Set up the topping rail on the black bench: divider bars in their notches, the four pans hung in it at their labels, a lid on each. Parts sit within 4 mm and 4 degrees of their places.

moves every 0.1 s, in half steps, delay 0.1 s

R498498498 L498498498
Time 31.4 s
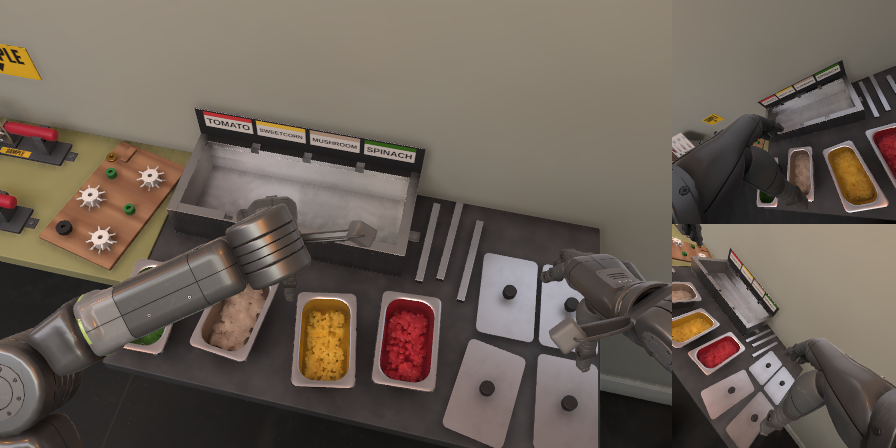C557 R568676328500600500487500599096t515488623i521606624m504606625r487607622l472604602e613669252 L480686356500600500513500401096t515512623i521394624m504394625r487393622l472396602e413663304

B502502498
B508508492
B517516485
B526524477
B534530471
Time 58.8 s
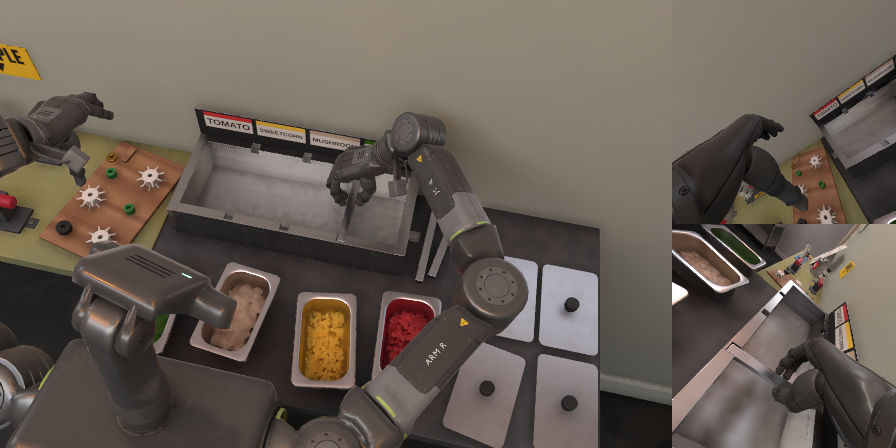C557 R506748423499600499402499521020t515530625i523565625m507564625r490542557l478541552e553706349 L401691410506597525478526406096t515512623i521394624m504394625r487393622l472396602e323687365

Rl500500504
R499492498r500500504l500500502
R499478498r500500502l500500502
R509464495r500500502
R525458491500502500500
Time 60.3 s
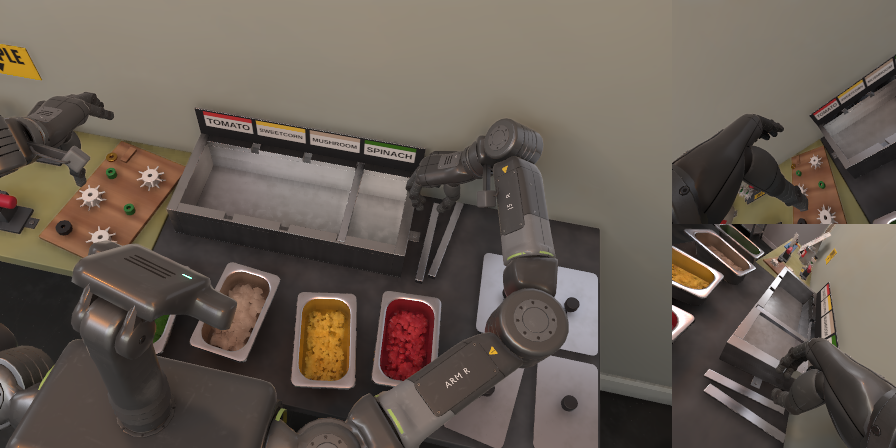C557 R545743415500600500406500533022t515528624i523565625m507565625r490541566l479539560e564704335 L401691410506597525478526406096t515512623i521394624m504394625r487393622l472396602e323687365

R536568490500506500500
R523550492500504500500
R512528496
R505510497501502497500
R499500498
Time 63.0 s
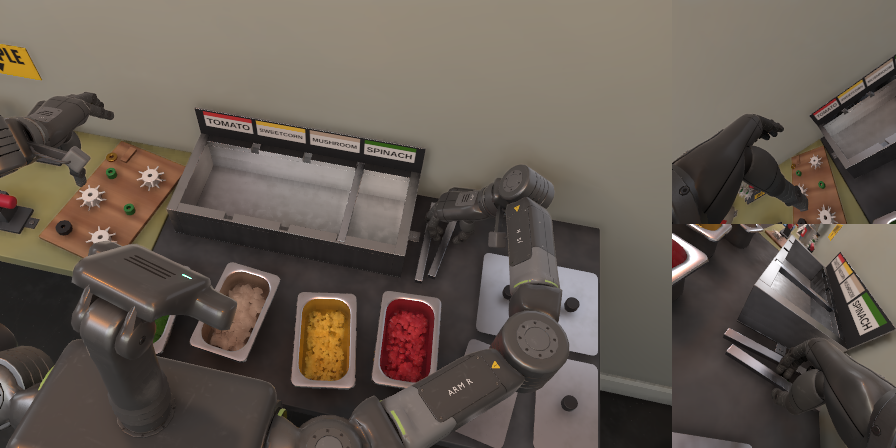C557 R554766413499600501408499539022t515528624i523565625m507565625r490541566l479539560e566714331 L402691410506597525478526406096t515512623i521394624m504394625r487393622l472396602e323687365

Rt500505500i500495500m500495500
Rt500505500i500495500m500494500
Rt500505500i500495500m500494500
Rt500504499i500499500m500498499
Rt501512496i499496498m499496497r500500498l500501498
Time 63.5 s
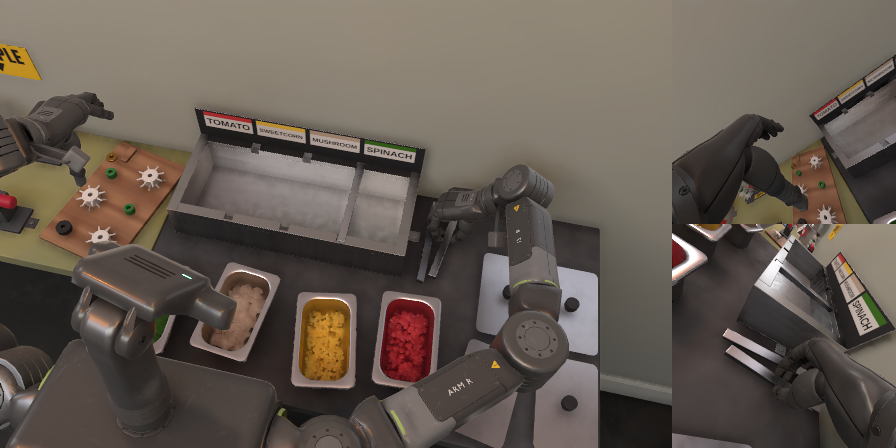C557 R554766413500600500408499539012t515532625i524559626m507559627r490541566l479539560e566714331 L401691410506597525478526406096t515512623i521394624m504394625r487393622l472396602e323687365

Rt502520492i499493497m499492495r500500497l501500497
R499490498t502522491i498490496m499490495
R497476499i498489496m499489495r500500497l501501497
R491456496r500500497l501500497
R482442492
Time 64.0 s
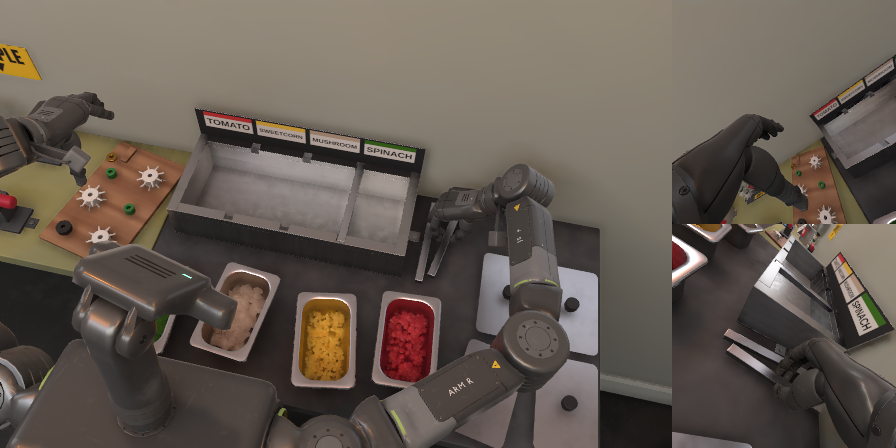C557 R554763413500600500408500539009t515535624i523560625m506560625r490541563l479540556e567713331 L402691410506597525478526406096t515512623i521394624m504394625r487393622l472396602e323687365

R470426486500498500500m500489495r500500497l500500498
R455410483502494499500
R439406483502492499500r499500497l500500498e504460491
R421414488502492499500
R405432496501494502500r500501498l500501498
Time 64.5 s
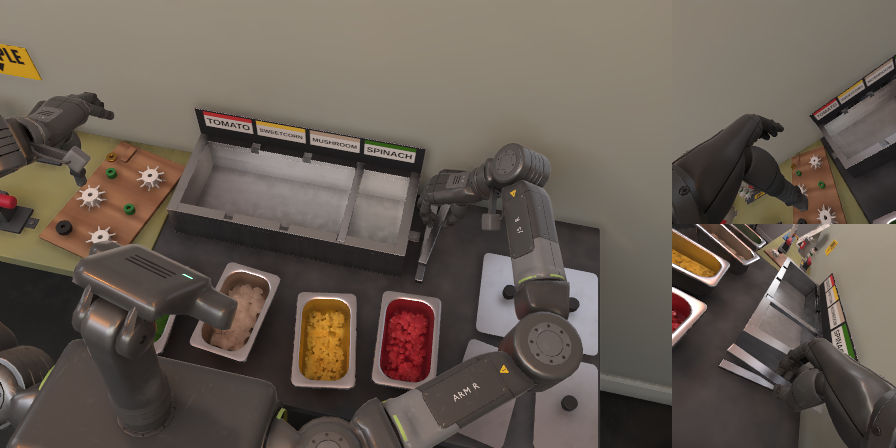C557 R544744410500600501407500536009t515535624i523560625m506559625r490540559l479540553e568704328 L402691410506597525478526406096t515512623i521394624m504394625r487393622l472396602e323687365

R392456506503494501500
R387478513502494499500
R383490519502494499500r499501499l500501499
R385496523503494501500
R386500525503494501500
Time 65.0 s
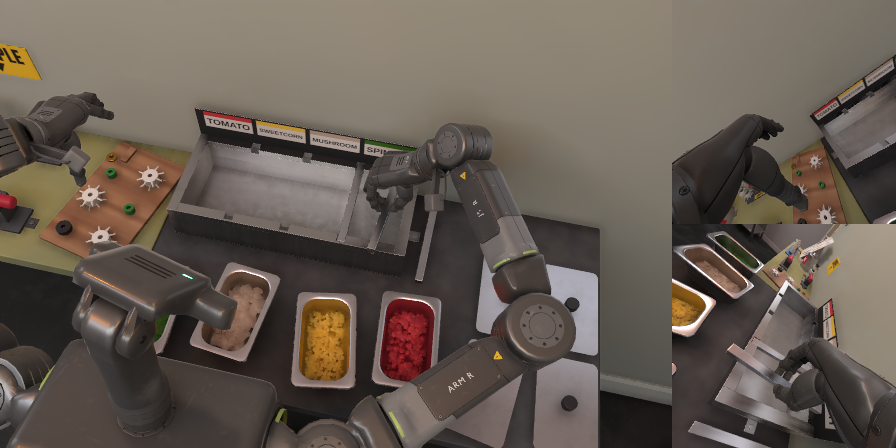C557 R516736413501600503405500531009t515535624i523560625m506559625r490542557l478541551e563701337 L401691410506597525478526406096t515512623i521394624m504394625r487393622l472396602e323687365

R386502529503492501500t502520493r500501499l500501500
R389504534e446492565
R395508540502494499500e439492564
R401508544502494499500e431494566
R417508540503494501500e438496554
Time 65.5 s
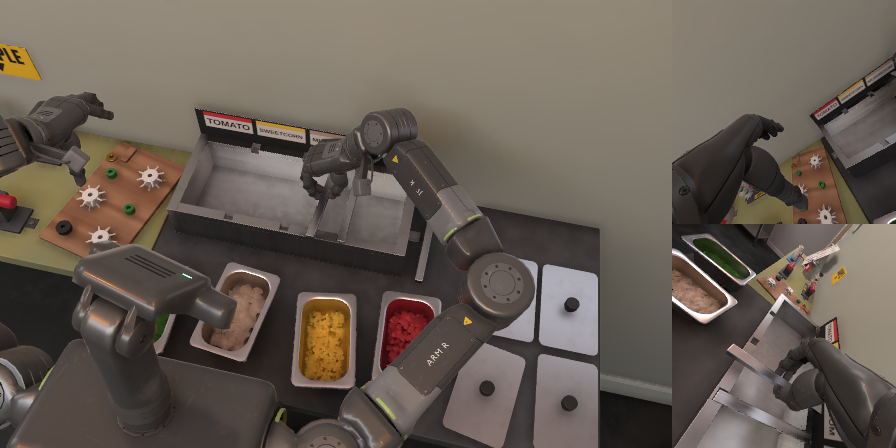C557 R491738421501600504403500526010t515535624i523560625m506559625r490543556l478542551e552700350 L401691410506597525478526406096t515512623i521394624m504394625r487393622l472396602e323687365

R439508530e451502540
R466502518503498501500
R488498507
hold
hold
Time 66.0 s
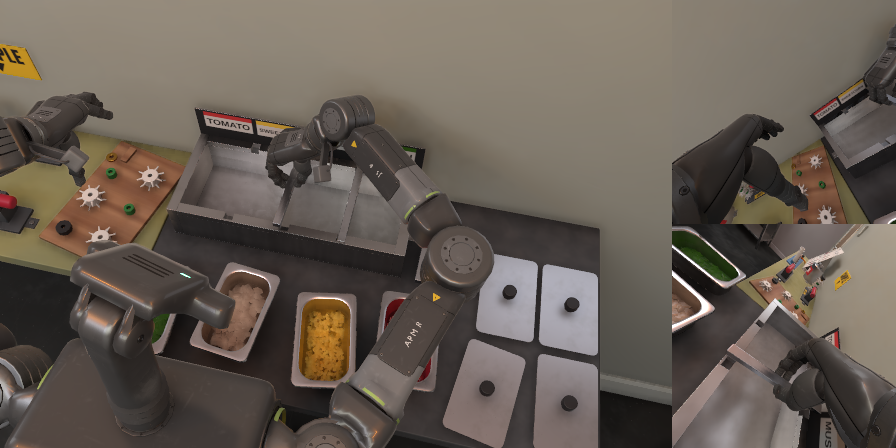C557 R477739428501600505403500523010t515535624i523560625m506559625r490543556l478542551e542700358 L401691410506597525478526406096t515512623i521394624m504394625r487393622l472396602e323687365

R501498497
hold
hold
R503498496
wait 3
R507510505500496500500
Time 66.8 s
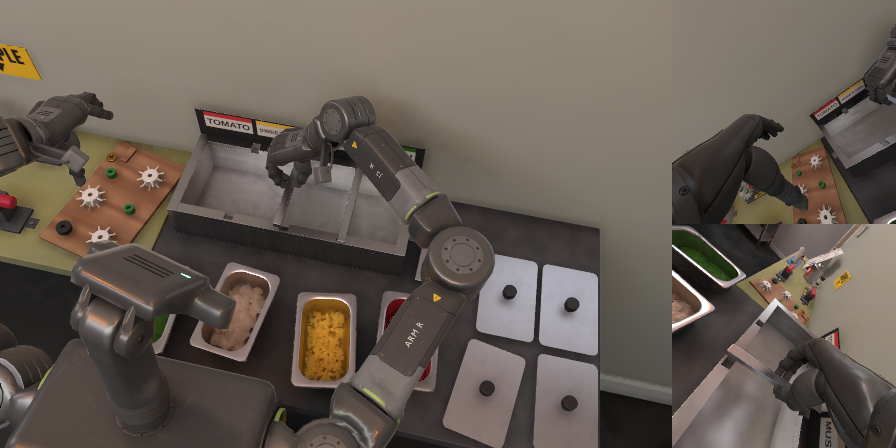C557 R477740428501600505403500523010t515535624i523560625m506559625r490543556l478542551e542700358 L401691410506597525478526406096t515512623i521394624m504394625r487393622l472396602e323687365

R509520513500492500500
R507522510
R504516503
R505508497
R507504496
